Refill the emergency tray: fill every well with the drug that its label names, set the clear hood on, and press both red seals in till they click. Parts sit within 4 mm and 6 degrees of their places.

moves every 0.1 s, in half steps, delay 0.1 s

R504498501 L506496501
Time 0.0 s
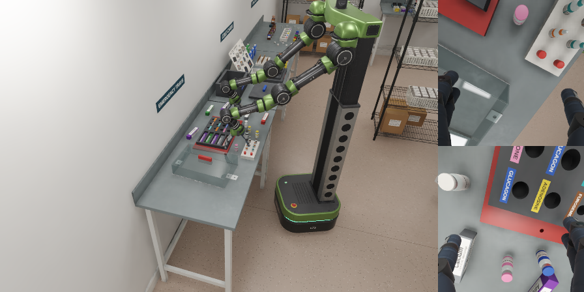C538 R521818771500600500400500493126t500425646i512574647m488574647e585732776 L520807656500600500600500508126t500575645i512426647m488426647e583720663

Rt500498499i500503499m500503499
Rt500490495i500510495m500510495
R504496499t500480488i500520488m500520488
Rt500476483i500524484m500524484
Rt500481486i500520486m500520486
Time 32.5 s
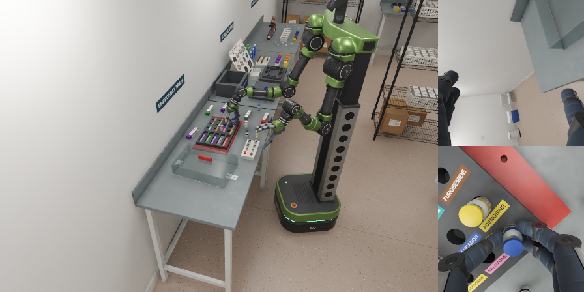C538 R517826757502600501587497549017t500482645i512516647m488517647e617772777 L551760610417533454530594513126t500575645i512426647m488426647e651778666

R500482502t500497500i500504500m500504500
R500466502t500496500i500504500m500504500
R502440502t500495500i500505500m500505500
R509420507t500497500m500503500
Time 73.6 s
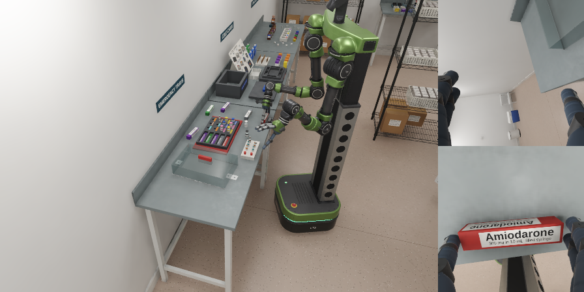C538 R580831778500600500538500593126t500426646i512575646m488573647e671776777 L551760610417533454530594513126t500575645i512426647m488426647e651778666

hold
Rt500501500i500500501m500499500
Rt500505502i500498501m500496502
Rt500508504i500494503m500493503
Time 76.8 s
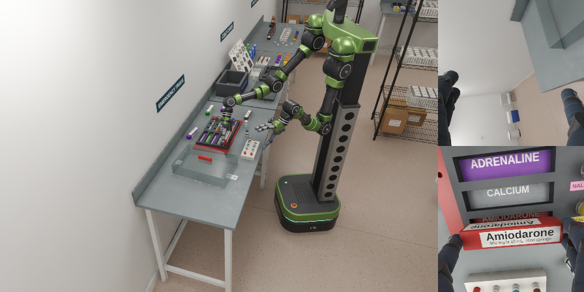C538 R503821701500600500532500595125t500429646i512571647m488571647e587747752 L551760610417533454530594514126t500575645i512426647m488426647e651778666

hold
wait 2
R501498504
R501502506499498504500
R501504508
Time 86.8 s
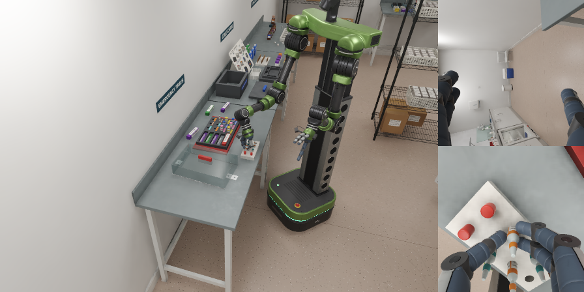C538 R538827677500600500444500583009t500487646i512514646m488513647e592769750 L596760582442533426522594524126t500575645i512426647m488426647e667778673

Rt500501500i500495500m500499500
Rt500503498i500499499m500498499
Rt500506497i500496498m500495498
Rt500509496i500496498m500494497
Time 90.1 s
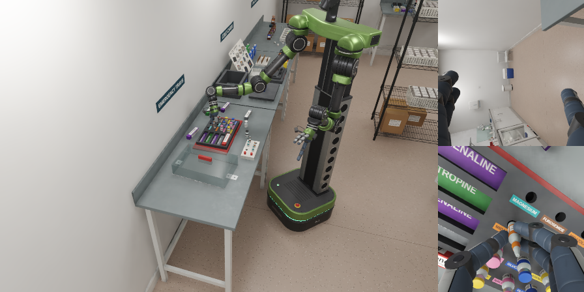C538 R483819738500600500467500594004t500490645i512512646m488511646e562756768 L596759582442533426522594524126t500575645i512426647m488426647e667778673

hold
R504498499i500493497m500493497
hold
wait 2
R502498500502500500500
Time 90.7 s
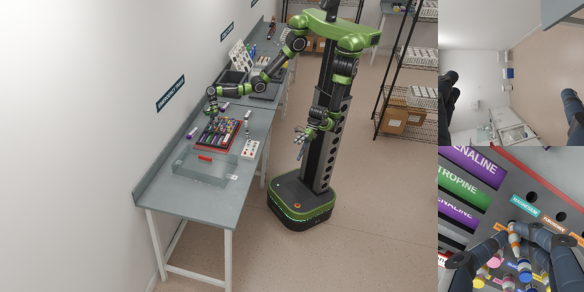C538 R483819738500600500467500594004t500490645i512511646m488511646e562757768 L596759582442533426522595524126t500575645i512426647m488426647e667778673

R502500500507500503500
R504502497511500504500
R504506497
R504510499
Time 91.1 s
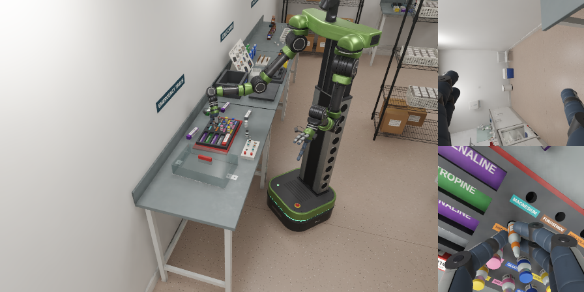C538 R483820737499600504467496594004t500490645i512511646m488511646e563757767 L596759582442533426522595524126t500575645i512426647m488426647e667778673

R502512500
R502512500
R502510500
R502510502
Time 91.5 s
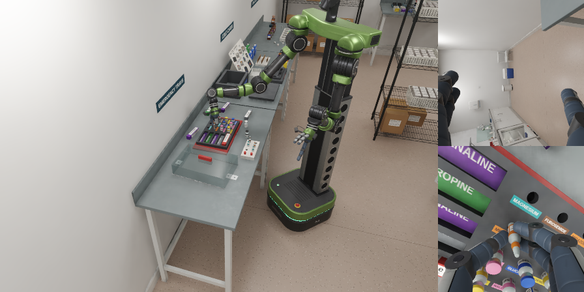C538 R483822737499600505467495594004t500490645i512511646m488511646e563757767 L596759582442533426522595524126t500575645i512426647m488426647e667778673

R502510502
R502510502
R502510500
R502510500
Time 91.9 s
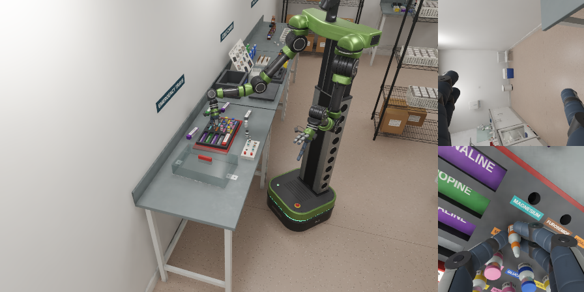C538 R483824737498600505467495594004t500490645i512511646m488511646e563757767 L596759582442533426522595524126t500575645i512426647m488426647e667778673

hold
hold
R502500502
hold
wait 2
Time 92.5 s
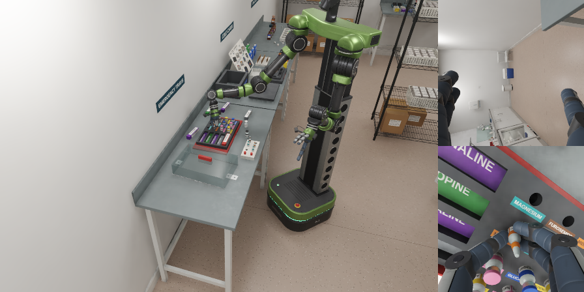C538 R483825737499600505467495594004t500490645i512511646m488511646e563757767 L596759582442533426522595524126t500575645i512426647m488426647e667778673

R502496502t500505498i500495498m500494498
Rt500502499i500498499m500498499
R502494500t500499500i500501500m500501500
R502492500t500498500i500502500m500502500
R502480500t500497500i500503500m500503500
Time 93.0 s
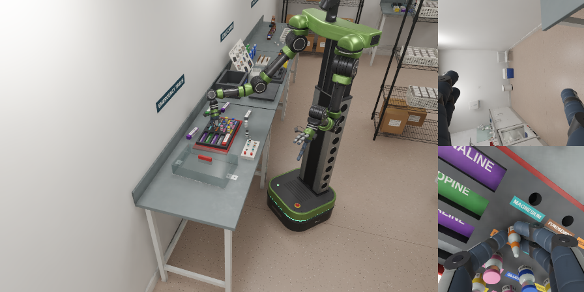C538 R483825737498600505467495594007t500488646i512513646m488512647e563757767 L596759582442533426522595524126t500575645i512426647m488426647e667778673

R502462502t500496500i500504500m500504500
R504432501t500494500i500506500m500506500
R506408497i500503500m500503500
R523400482500496500500
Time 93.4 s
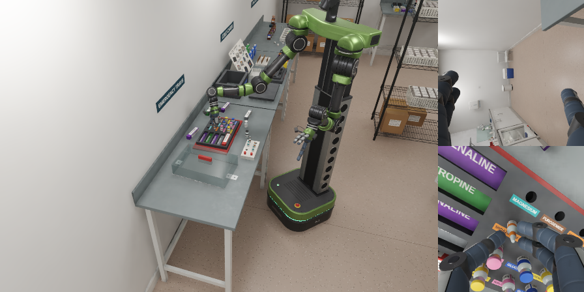C538 R483815737498600504467495594017t500483645i512518646m488517647e564757767 L596759582442533426522595524126t500575645i512426647m488426647e667778673

R544408464500494500500
R571436441500488498500
R591462425498486498500
R603482415498482498500
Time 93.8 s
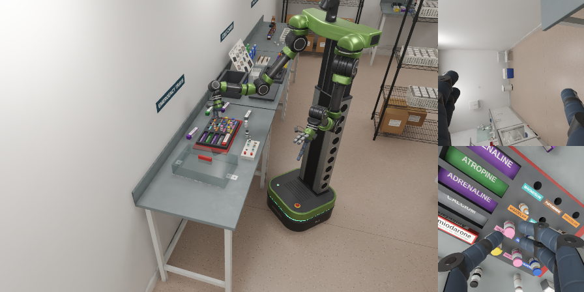C538 R493803729498600504462496592019t500482645i512518646m488517647e570761764 L596759582442533425522595524126t500575645i512426647m488426647e667778673

R607492412498482498500
R606498410498482498500
R606502410498482498500
R606506410497482496500
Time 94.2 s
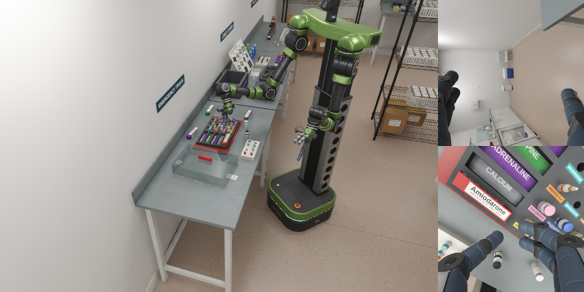C538 R511802714498600503452497588019t500482645i512518646m488517647e581767760 L596760582442533426522595524126t500575645i512426647m488426647e667778673

R607510412497482496500
R607516412497482496500
R605522415498482498500
R598530420498484498500
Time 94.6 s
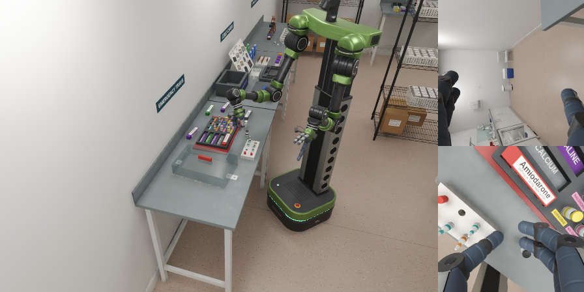C538 R529805698499600502443498582019t500482645i512518646m488517647e590770757 L596760582442533426522594524126t500575645i512426647m488426647e667778673

R585536428498486498500
R562542449498490498500
R539540469498492498500
R520528486
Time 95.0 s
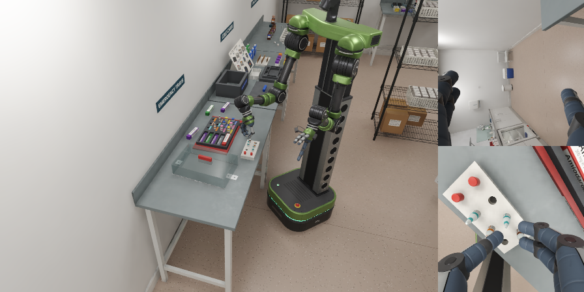C538 R540812688500600501437499578019t500482645i512518646m488517647e595772755 L597760582442533426522594524126t500575645i512426647m488426647e667778673

hold
R504504501498500500500
hold
hold
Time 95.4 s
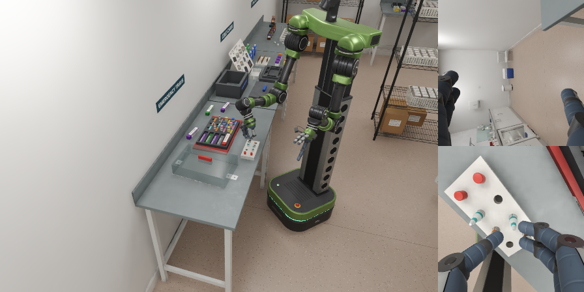C538 R541814687500600500437500577019t500482645i512518646m488517647e596772756 L596760582442533426522594524126t500575645i512426647m488426647e667778673

R500498502
hold
hold
R498498502
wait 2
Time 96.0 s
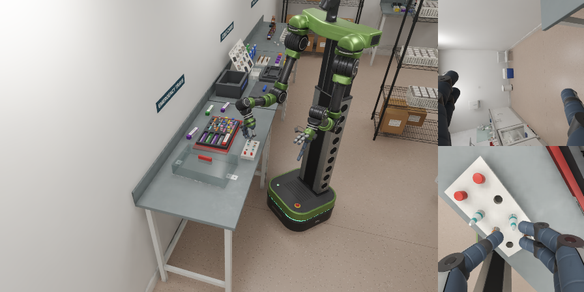C538 R541814687500600500437500577019t500482645i512518646m488517647e595772756 L596760582442533426522594524126t500575645i512426647m488426647e667778673

hold
R501512504
R501528504
R503550504
R502562502
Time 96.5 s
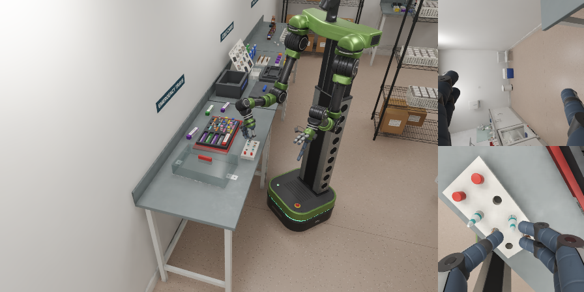C538 R541816688500600500437500577019t500482645i512518646m488517647e596772756 L596760582442533426522594524126t500575645i512426647m488426647e667778673

R502560502
R500548502
R500530502
hold
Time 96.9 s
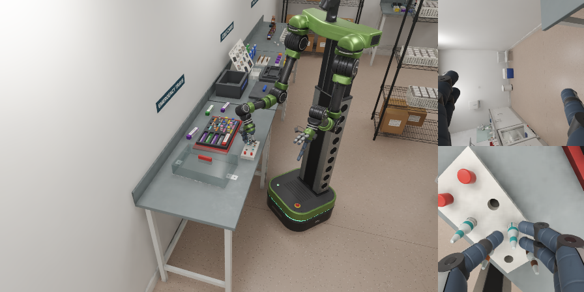C538 R541826688500600500437500577019t500482645i512518646m488517647e596772756 L596760582442533426522594524126t500575645i512426647m488426647e667778673

hold
hold
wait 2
Rt500504500i500497500m500496500
Rt500505500i500496500m500495500
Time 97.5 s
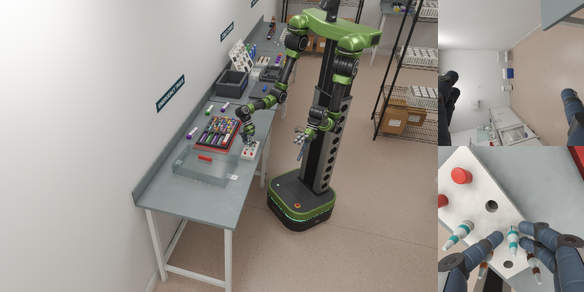C538 R541827688500600500437500577018t500482645i512517646m488517647e596772757 L596760582442533426522594524126t500575645i512426647m488426647e667778673

R502498502t500505500i500496500m500495500
Rt500505500i500496500m500495500
Rt500505500i500496500m500495500
Rt500501500i500496500m500498500
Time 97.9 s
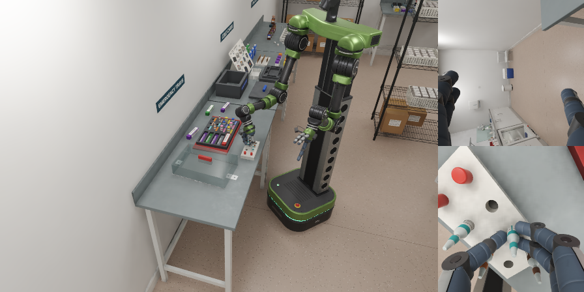C538 R541827687500600500437500577007t500488646i512513646m488512647e596772757 L596760582442533426522594524126t500575645i512426647m488426647e667778673

Ri500496500m500500499
Rt500504499i500499500m500497499
Rt500508497i500498499m500495498
Ri500498498m500494498
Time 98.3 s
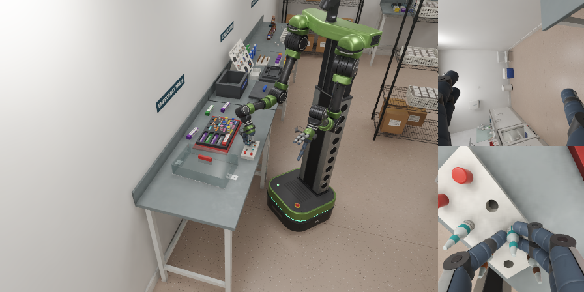C538 R541827687500600500437500577006t500489646i512512647m488511647e596772757 L596760582442533426522594524126t500575645i512426647m488426647e667778673

R500496502i500496498
R500482502i500495498m500494498
R500460502
R497428507
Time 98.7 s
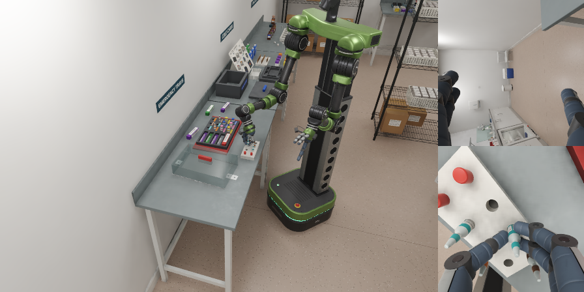C538 R541825688500600500437500577005t500490645i512512646m488511647e596772757 L596760582442533426522594524126t500575645i512426647m488426647e667778673

R490406514500504500500
R467410542500510500500
R442430573500518500500t500507497i500495498m500493498
R422456599500522500500i500494498
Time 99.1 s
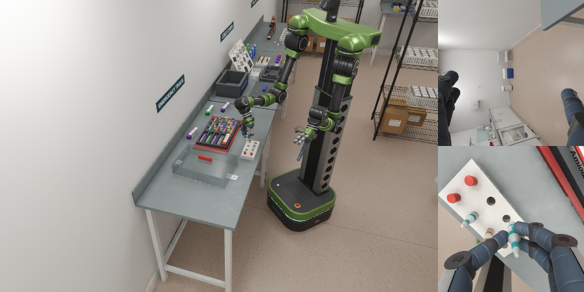C538 R536811693500600500440500580005t500490645i512512646m488511647e594772758 L597760582442533426522595524126t500575645i512426647m488426647e667778673

R413472608500524500500t500508497m500492497
R410484613500526500500
R410490613502526500500
R410496613502526500500i500494498
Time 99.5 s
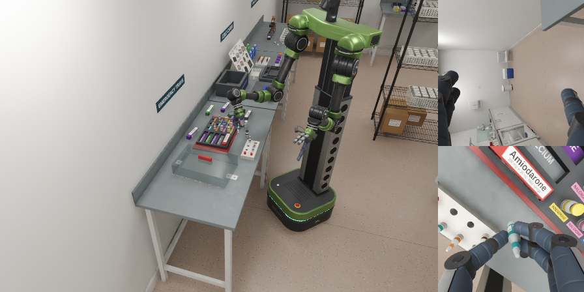C538 R521807712500600500453500588004t500490645i512511646m488510647e589771763 L596760582442533426522594524126t500575645i512426647m488426647e667778673

R410498611502526500500
R410502611500526502500
R410508611500526502500
R410514611500526502500
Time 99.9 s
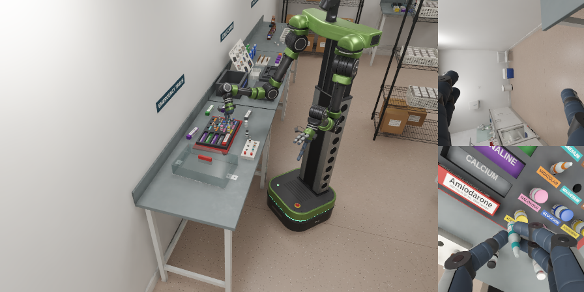C538 R505807730500600500467500594004t500490645i512511646m488510647e582769768 L596760582442533426522594524126t500575645i512426647m488426647e667778673

R414520610502526500500
R418532602500524500500
R430540587500520502500
R453548559500514502500
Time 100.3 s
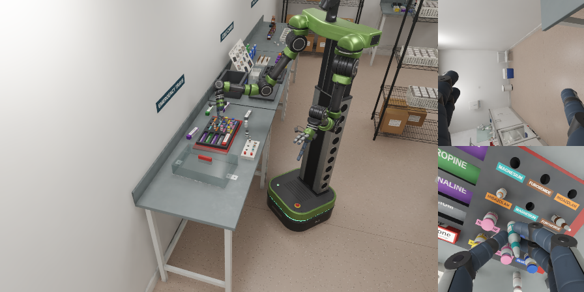C538 R491813748501600499481501598004t500490645i512511646m488510647e573765773 L596759582442533426522595524126t500575645i512426647m488426647e667778673

R477546532
R492532514
hold
hold
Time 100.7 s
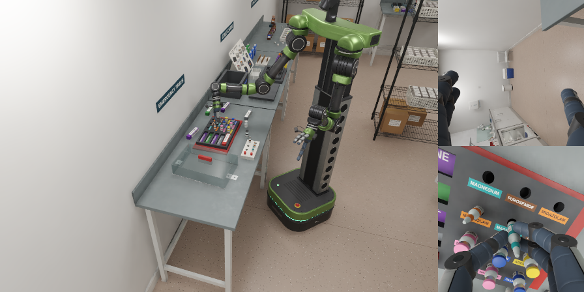C538 R487819752500600500484500599004t500490645i512511646m488510647e571763775 L596759582442533426522595524126t500575645i512426647m488426647e667778673

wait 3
R504498499
hold
R506498497
hold
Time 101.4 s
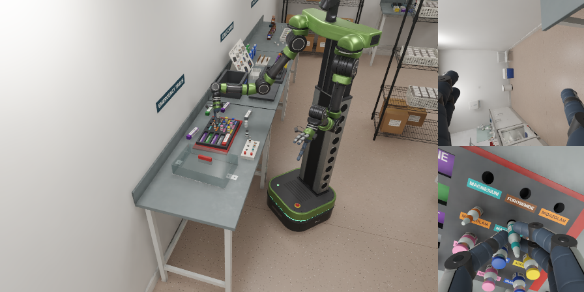C538 R488819752500600500484500599004t500490645i512511646m488510647e571764775 L596759582442533426522594524126t500575645i512426647m488426647e667778673

hold
hold
R500498502502500500500
R500502500506500501500
R500504498512500500500
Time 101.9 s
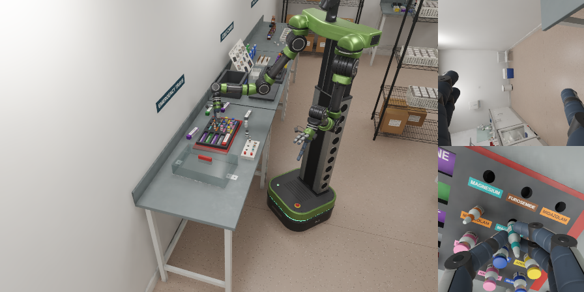C538 R488819752500600501484499599004t500490645i512511646m488510647e571764774 L596759582442533426522595524126t500575645i512426647m488426647e667778673

R501508496
R502510498508500499500i500493497
R502510500
R502510502
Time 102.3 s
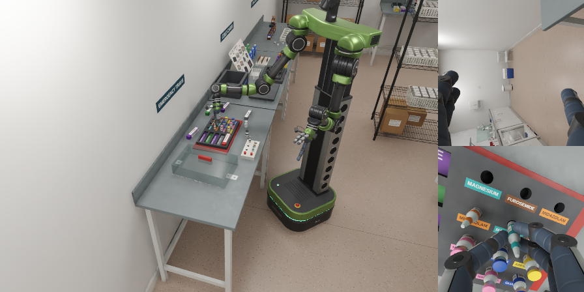C538 R488821751501600506484494599004t500490645i512511646m488510647e571763773 L596760582442533426522594524126t500575645i512426647m488426647e667778673

R502510502t500506498i500494498m500493498
R502512502t500505498i500495498m500494498
R502512500
R502512500
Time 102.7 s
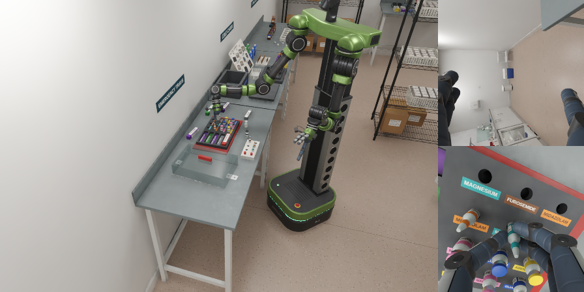C538 R488823751501600506484494599004t500489645i512511646m488510647e571763773 L596759582442533426522595524126t500575645i512426647m488426647e667778673

R502510500i500496498
R502510500
hold
hold
